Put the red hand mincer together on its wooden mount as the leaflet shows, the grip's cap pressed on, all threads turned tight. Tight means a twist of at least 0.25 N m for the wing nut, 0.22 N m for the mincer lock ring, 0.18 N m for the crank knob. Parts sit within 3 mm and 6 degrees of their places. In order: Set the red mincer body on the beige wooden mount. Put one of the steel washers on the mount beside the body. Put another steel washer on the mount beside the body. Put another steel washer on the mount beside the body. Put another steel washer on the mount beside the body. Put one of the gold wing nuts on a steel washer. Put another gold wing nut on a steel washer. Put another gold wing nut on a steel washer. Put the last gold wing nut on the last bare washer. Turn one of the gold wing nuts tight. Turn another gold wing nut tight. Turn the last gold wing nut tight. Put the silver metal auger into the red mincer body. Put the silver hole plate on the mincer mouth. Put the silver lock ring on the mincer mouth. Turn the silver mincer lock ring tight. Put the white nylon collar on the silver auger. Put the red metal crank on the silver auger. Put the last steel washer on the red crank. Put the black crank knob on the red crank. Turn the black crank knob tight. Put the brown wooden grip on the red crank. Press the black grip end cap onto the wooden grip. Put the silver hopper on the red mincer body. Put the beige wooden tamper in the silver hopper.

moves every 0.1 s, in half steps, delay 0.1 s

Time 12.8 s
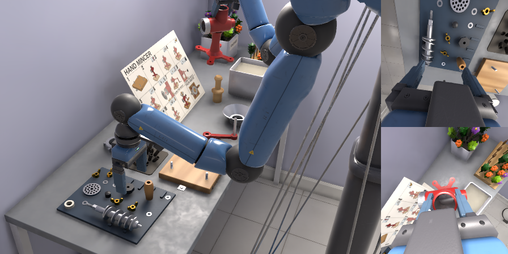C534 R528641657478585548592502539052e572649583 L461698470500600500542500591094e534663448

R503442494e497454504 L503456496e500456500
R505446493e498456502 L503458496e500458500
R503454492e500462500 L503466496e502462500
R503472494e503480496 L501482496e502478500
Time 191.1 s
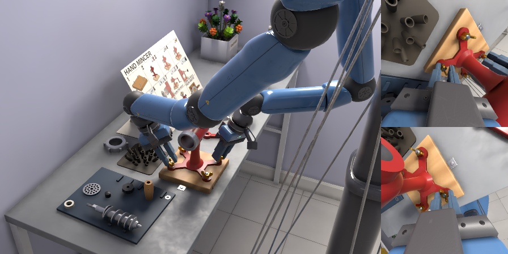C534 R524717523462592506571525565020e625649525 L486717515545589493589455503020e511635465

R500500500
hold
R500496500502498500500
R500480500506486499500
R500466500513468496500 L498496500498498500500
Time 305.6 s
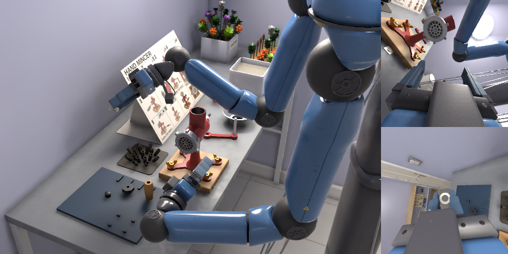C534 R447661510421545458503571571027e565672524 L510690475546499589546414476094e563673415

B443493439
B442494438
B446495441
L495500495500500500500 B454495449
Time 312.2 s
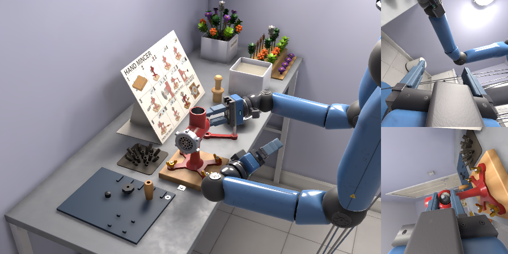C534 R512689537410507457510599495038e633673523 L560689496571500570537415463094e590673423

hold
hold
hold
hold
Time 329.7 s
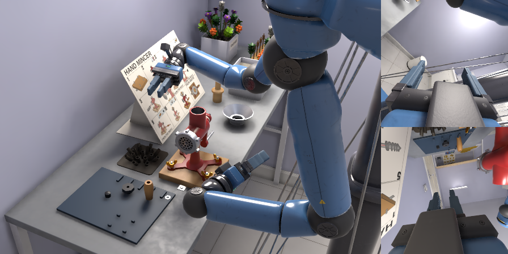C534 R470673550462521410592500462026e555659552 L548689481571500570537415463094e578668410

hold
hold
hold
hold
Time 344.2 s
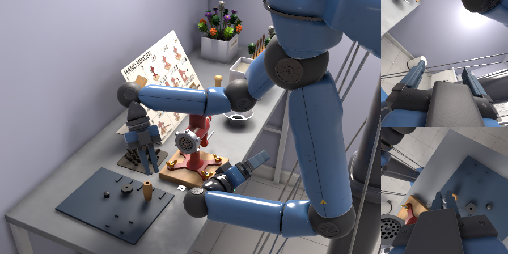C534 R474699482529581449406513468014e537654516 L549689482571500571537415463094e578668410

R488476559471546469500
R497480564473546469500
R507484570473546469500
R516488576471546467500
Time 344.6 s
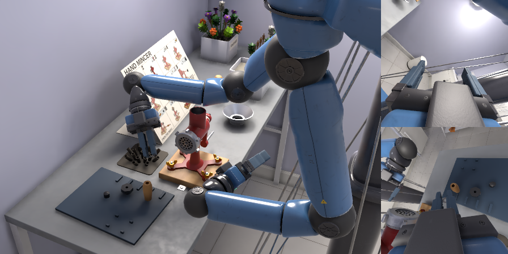C534 R472694496523560424406533497014e537653528 L549689482571500571537415463094e578668410

R523492579471546467500
R529494582471546469500
R533494583473544469500
R537496583473544467500
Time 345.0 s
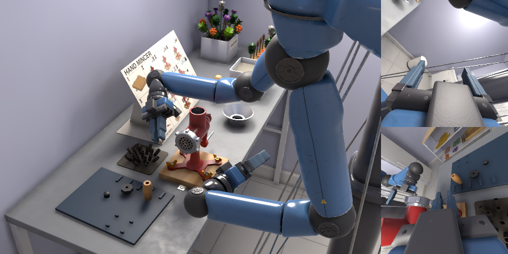C534 R477692514504537407420557519014e547659538 L549689482571500571537415463094e578668410

R539498584471546467500
R543498584471546469500
R549498581471544469500
R556498576471544467500
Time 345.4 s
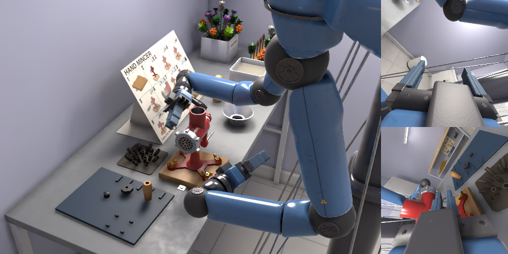C534 R487692533478519404446579528014e561665543 L549689482571500571537415463094e578668410

R565498574469544466500
R574496565469542468500
R580494554467542468500
R581492540467540468500
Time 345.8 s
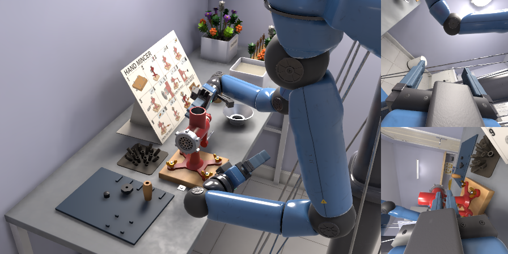C534 R504691551446505416481597518014e582671537 L549689482571500571537415463094e578668410

R577490525468534472500
R554490503475526480500
R529492487484518487500
R509496483491508494500
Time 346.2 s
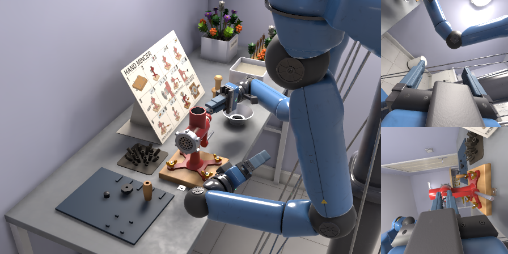C534 R516689553429500429499600501014e592673523 L549689482571500571537415463094e578668410

R498500486
hold
R498500498
hold
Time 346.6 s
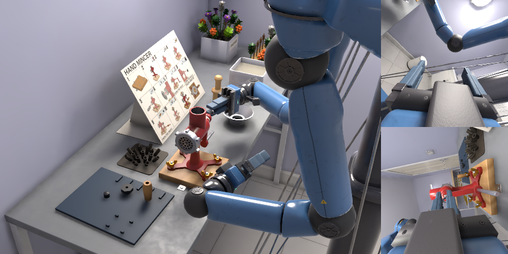C534 R516689551429499430500600499014e593673522 L549689482571500571537415463094e578668410

hold
hold
hold
R499500496
R498500489502502500500
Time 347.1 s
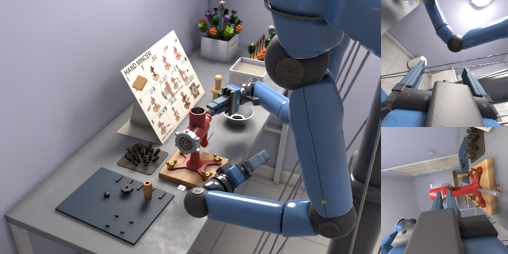C534 R516689551429500430500600500014e593673522 L549689482571500571537415463094e578668410

R496500487
R496500487
R493498491
R493500495
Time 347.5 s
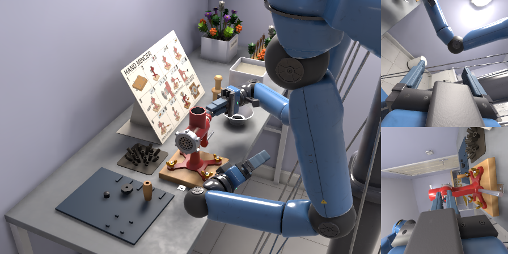C534 R515689548428500430500600500014e594673520 L549689482571500571537415463094e578668410

R495500495
R497500493
R499500492
R499500494
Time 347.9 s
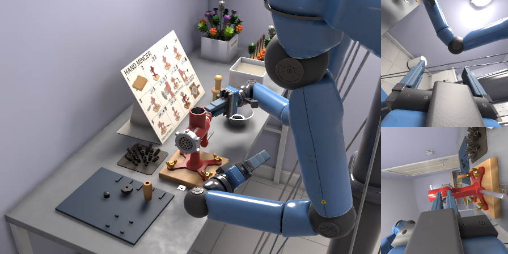C534 R514689547428500430500600500014e594673519 L549689482571500571537415463094e578668410

hold
hold
hold
R497500491
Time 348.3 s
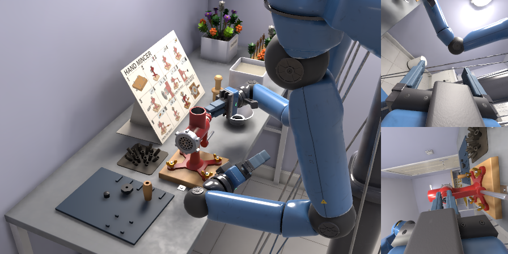C534 R514689546428500430500600500014e594673519 L549689482571500571537415463094e578668410

R493500483
R493500483
R496500487
hold
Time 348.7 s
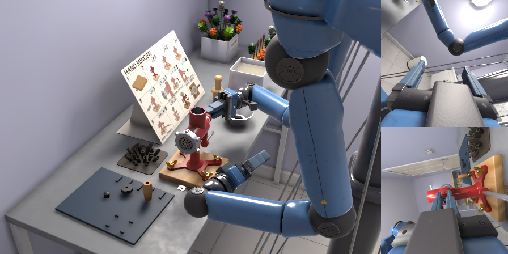C534 R513689543428500430500600500014e596673517 L549689482571500571537415463094e578668410

R500500498
hold
hold
R500500498500500498510
hold
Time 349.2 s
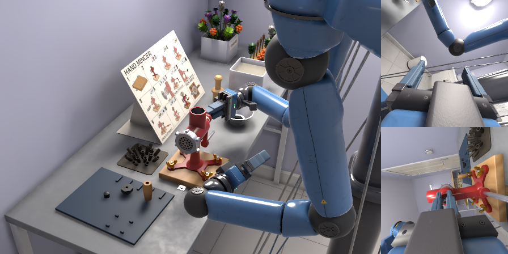C534 R513689543428500430500600500014e596673517 L549689482571500571537415463094e578668410

hold
hold
hold
hold
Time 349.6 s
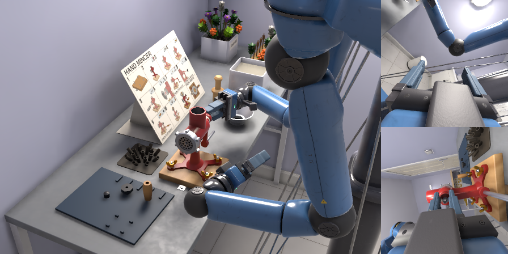C534 R513689542428501430500600500024e596673517 L549689482571500571537415463094e578668410

hold
hold
hold
R506498513
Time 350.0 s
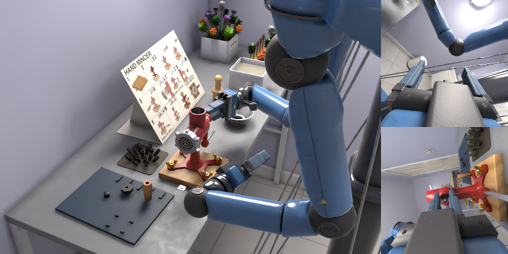C534 R513689542428501430500600500024e596673517 L549689482571500571537415463094e578668410

R510498526502498500530
R504496535509490497500
R494492534517478493500
R470492507526468488500
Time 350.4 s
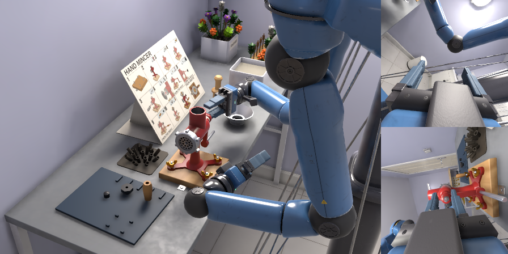C534 R513688549435507425502600507048e591673525 L549689481571500571537415463094e578668410

R446492481535460488500
R431496466542458489500
R424500459546460489500
R421504452546462491500
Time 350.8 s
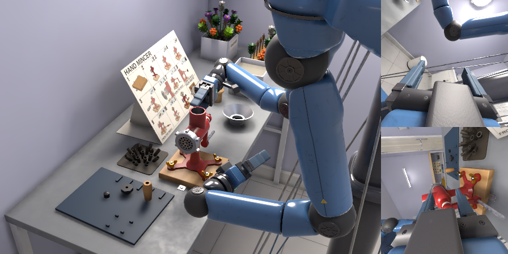C534 R501687544458533415505594534054e582672534 L549689482571500571537415463094e578668410

R417508450548462494500
R414514445547464498500
R415518439546466502500
R420524434544466505500
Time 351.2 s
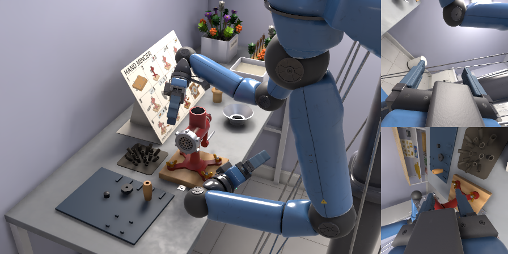C534 R483690532484563424493576565054e564667539 L549689482571500571537415463094e578668410

R424528431543466507500
R431532428543464511500
R438536425543460511500
R448540424543458511500
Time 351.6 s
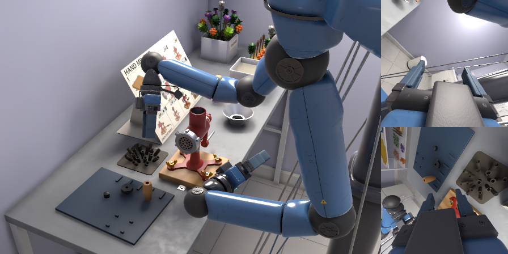C534 R466697516498585447468550581054e547660533 L549689482571500571537415463094e578668410

R457540428540456513500
R466542434538456513500
R472540439538454513500
R481536444535454512500
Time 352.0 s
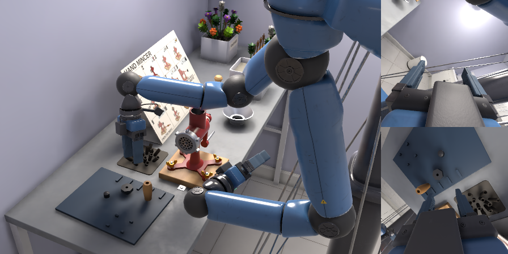C534 R456707499503598479434518573054e534651517 L549689482571500571537415463094e578668410

R488532451529458509500
R492524464523468506500
R496516477515476505500
R498510486510484504500
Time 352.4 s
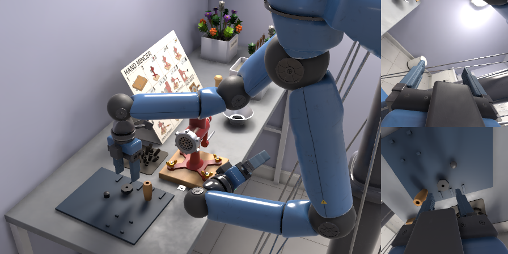C534 R454712490501600498416502555054e531648508 L549689481571500571537415463094e578668410

R499506492506492503500
hold
hold
hold
hold
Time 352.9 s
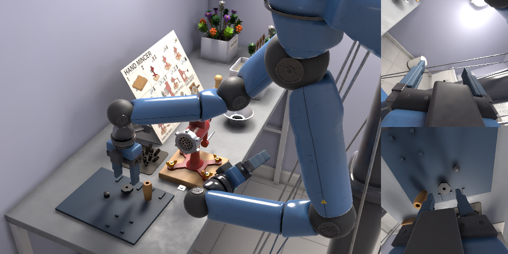C534 R454713489500600501414500552054e532648507 L549689482571500571537415463094e578668410

hold
R500510498
R499522496
R499530496
R498534498500502500500
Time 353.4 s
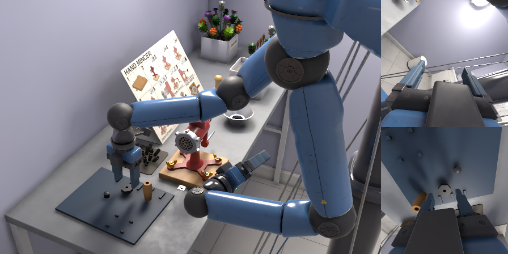C534 R454718489500600500414500552054e531647506 L549689482571500571537415463094e578668410

R500532500
R500526500
R500516500
R500508500
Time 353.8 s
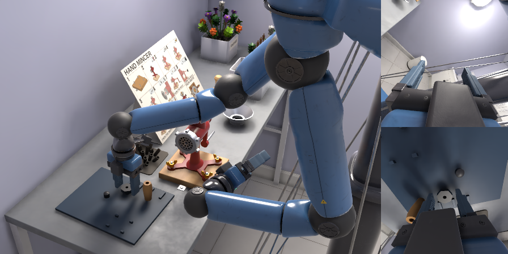C534 R454723489500600501415500552054e529645506 L549689482571500571537415463094e578668410

hold
hold
R500500500498500500460
R500500500498500500460
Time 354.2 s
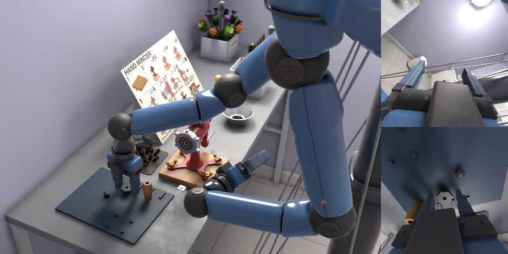C534 R454724489500600500415500552054e529645506 L549689482571500571537415463094e578668410

R500500500500500500460
R500498500500500500460
R500500498500500500490
R500500500500500500490
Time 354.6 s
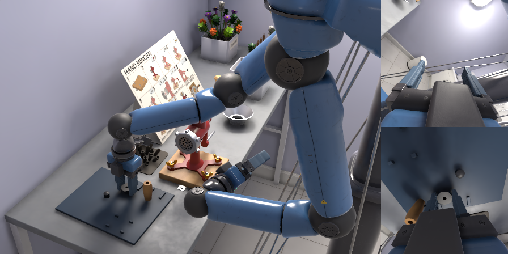C534 R453724489500600500415500552036e529645506 L549689482571500571537415463094e578668410

R500500500500500500490
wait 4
R502484500
R500466500
R495444505496498501500
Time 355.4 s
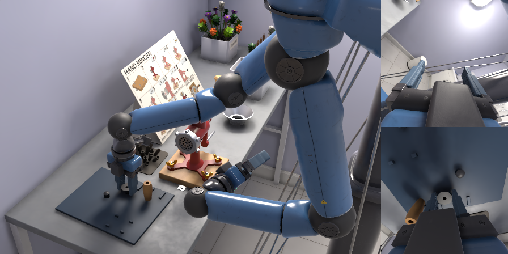C534 R454722489500600500415500552036e530646506 L549689482571500571537415463094e578668410

R491426515487494506500
R486422538473486516500
R482426560461478526500
R488434569460472534500
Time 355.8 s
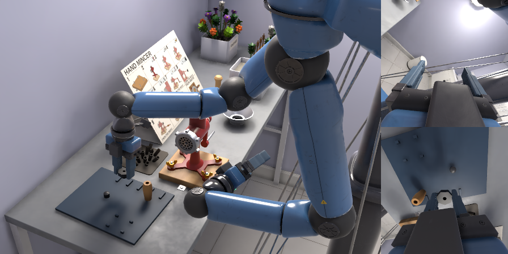C534 R451708492494599489412500548036e534651512 L549689481571500571537415463094e578668410

R496440572463472542500
R503446569470474548500
R509450566475476551500
R513460557484480546500
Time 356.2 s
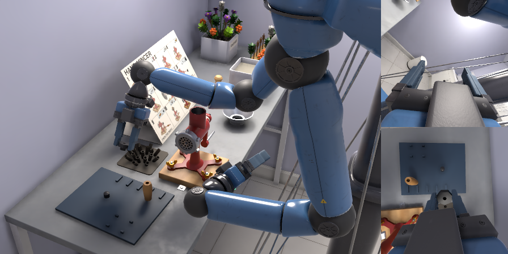C534 R450695508471587460406483530036e545660525 L549689482571500571537415463094e578668410

R512472547489488539500
R509482532493494529500
R505490519495496517500
R502496511499498508500
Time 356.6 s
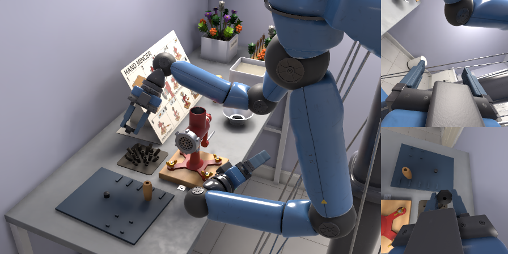C534 R453688518452571448412458523036e556665530 L549689482571500571537415463094e578668410

hold
hold
hold
B500498500
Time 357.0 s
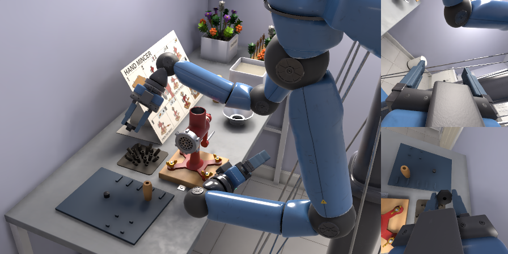C534 R453687519450569447413455523036e557666530 L549689482571500571537415463094e578668410

B498494500
B496487500
B494479500
B493472500
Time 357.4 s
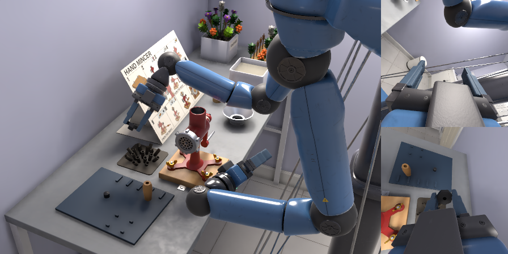C534 R455687522451570448413456523036e559666533 L551689484571500571537415463094e580668412

B491466500
R503498505 B490461500
B489457500
B488455500
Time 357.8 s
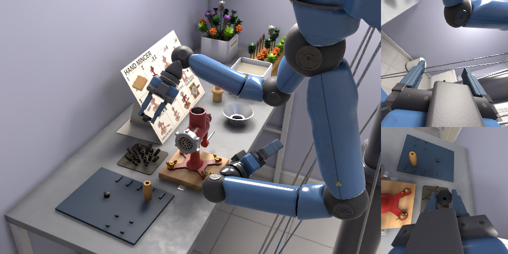C534 R466687535451569447413456523036e569666544 L562689497571500571537415463094e590668424

B487452501
B487450501
B487449500
B487450500
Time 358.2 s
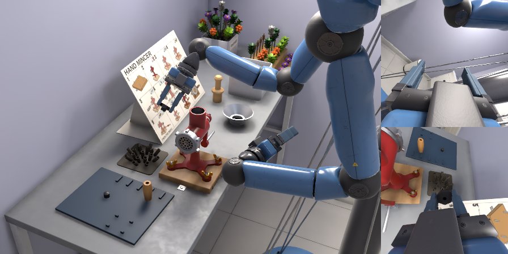C534 R480687552451569447413456523036e582666561 L576689514571500571537415463094e604668441

B487450500
B488452500
B488456500
B489461500
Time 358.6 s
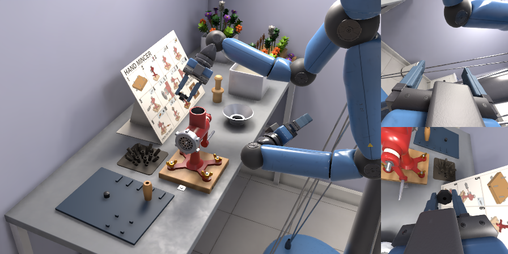C534 R496687572451569447413455523036e600666583 L592689535571500571537415463094e621668463

B491466500
B493471500
B494477500
B496483500
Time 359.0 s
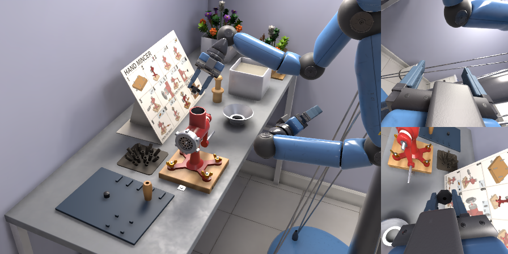C534 R505687583450569447413455523036e609666594 L601689545571500571537415463094e630668474

B497490500
hold
hold
hold
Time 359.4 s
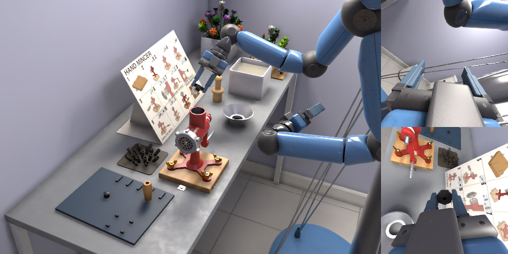C534 R507687585451569447413455523036e611666596 L602689547571500571537415463094e632668476

hold
hold
hold
hold
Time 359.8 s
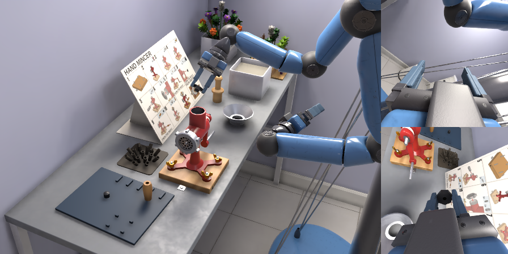C534 R506687584451569447413456523036e610666596 L602689547571500571537415463094e632668476

hold
hold
L493492503493498503460
L486484510483494505460
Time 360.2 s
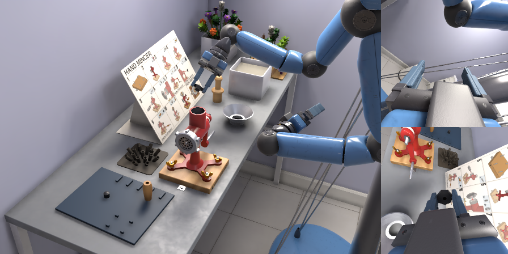C534 R506687584451569447413456523036e611666596 L601688547570502571538415465094e632667476

L475484516470488507460
L464490520462480512500
L450504522457470517460
L438518518456464519460
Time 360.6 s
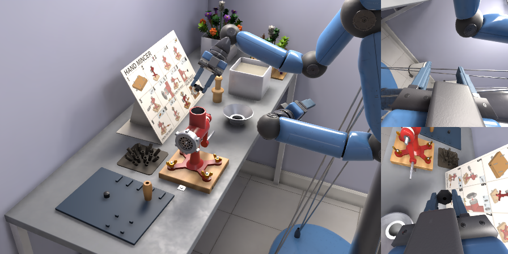C534 R506687584451569447413456523036e611666596 L593687551558529576549413496053e633667475

R503500492497496506500 L427526510460460522460
R509500483492492511500 L420528503463456524460
R515502470484488522500 L412530495467454527460
R524502455479480531500 L405530486471454530465
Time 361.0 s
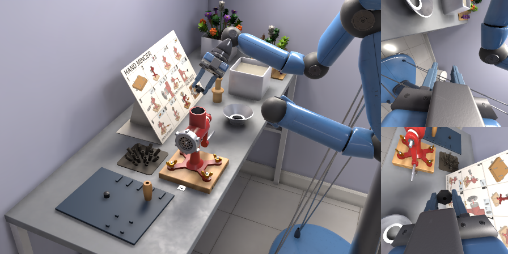C534 R508687581448561440416449521036e614667595 L576693552524559577558427537021e634666473

R529504446475476538500 L400526477472452532500
R532504440473474542500 L398522469476454535500
R535504439470472544500 L393518460477456539500
R536502441471472542500 L392514454479458543500
